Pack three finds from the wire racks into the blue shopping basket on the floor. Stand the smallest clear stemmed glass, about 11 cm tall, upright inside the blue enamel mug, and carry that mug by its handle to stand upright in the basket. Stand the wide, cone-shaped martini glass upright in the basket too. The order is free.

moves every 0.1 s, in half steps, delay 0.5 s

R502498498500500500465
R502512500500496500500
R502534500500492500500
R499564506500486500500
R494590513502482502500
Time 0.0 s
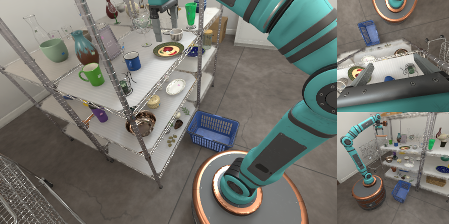C547 R493560400500600500454500411110

R482606527503480504500
R469612544505482507500
R451602566510490508500
R434586585512498512500
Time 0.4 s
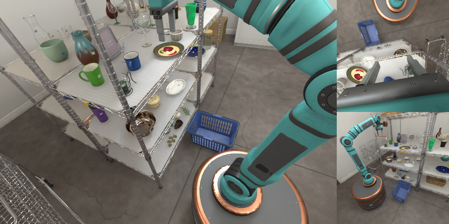C547 R493565400500600500457500410075

R420560599515506514500
R411538607515514518500
R406516612515518518500
R402502615516522520500
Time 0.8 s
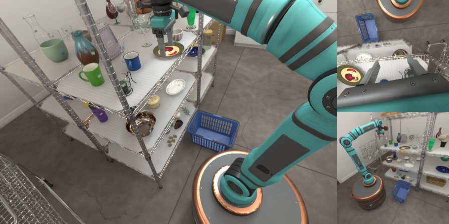C547 R489582406498600502466501406075

R402494615516524520500
R400492615516526522500
R402490615516526522500
R400490615514526522500
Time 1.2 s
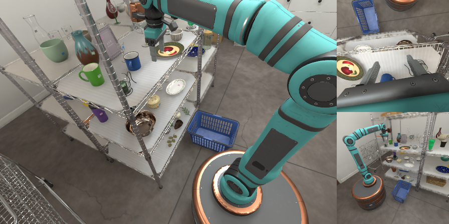C547 R475590422490599510461505408075

R400488615514526522500
R400488615512524522500
R400488615514524522500
R402488615512524524500
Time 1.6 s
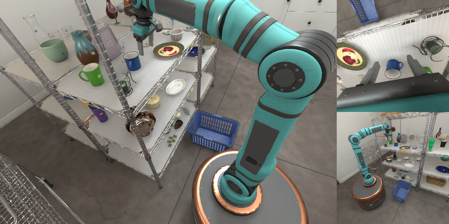C547 R460590441482596519448507415075

R402490613512524524500
R404492610512522524500
R412504599512520520500
R425518584509514517500
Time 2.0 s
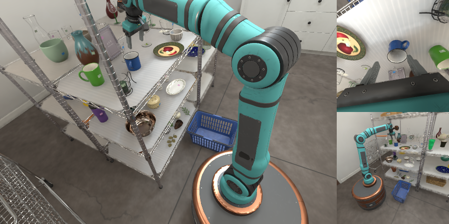C547 R444589459474592528437506423075

R444530563506510511500
R461532543
R478526526
R490514512
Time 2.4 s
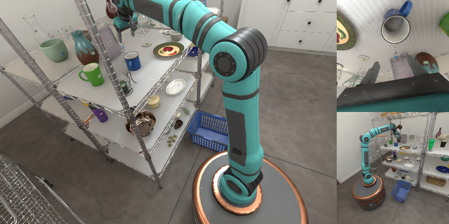C547 R429588477467587537427502432075

R496506503
hold
hold
hold
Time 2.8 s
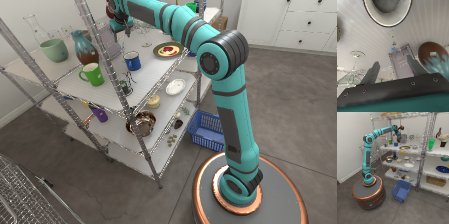C547 R421593486465584541424500435075

hold
hold
R501494496
R503492493
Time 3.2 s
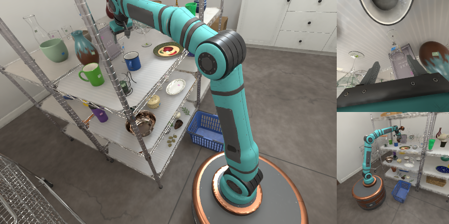C547 R420594487465584541424500435075

hold
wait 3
R487510496
R477524496
R468542504
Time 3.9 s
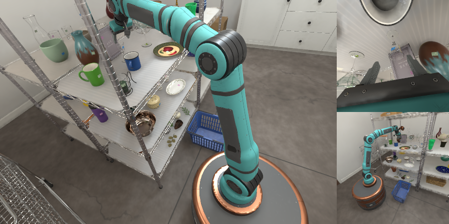C547 R421594486465584541424500435075

R470550513
R477548518
R483540517
R490526510
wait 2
